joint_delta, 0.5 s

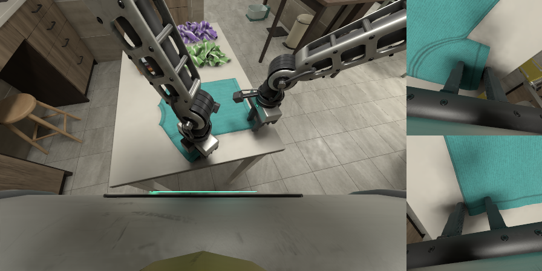R joints -66 147 37 116 -87 47 -30, 374 -181 854, 0 0 -100, 98 21 0, 36. L joints 126 -14 -141 122 -76 25 62, 270 15 854, 0 0 -100, -72 -69 0, 36. Torso joints 414. Base. Head 0 62. Camera 103 0 1268, 47 0 -88, 0 -100 0

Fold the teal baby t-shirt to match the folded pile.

R495501498496501498496501 L480509500494479511508500 T498 B500500500
